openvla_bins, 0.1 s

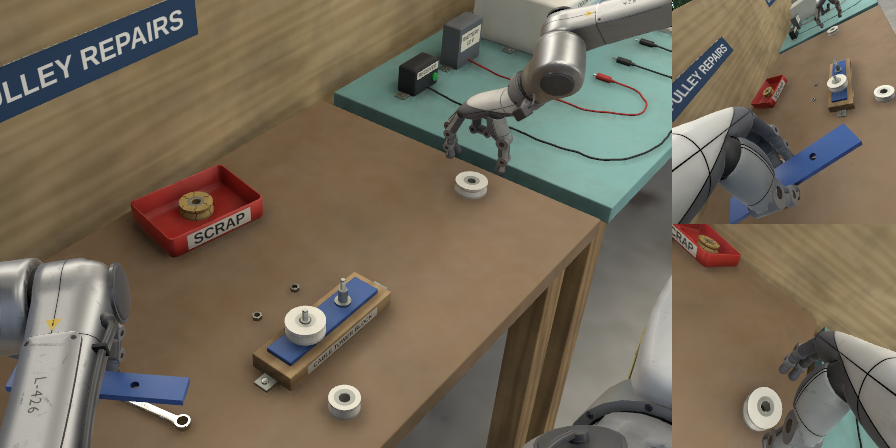R 239 -112 1438, -1 79 62, -77 -40 50, 73, tips 11 6 134, 26 96 135, 7 96 136, -11 43 71. L -252 166 893, -1 79 61, -8 61 -79, 27, tips 15 -29 134, 26 -72 135, 7 -73 135, -11 -47 60. Base. Camera 861, 1 -79 -61

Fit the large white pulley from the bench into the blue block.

127 133 131 128 128 128 180 128 128 128 128 128 128 128 128 128 128 128 128 128 128 128 128 128 128 31 128 128 128 128 128 128 128 128 128 128 128 128 128 128 128
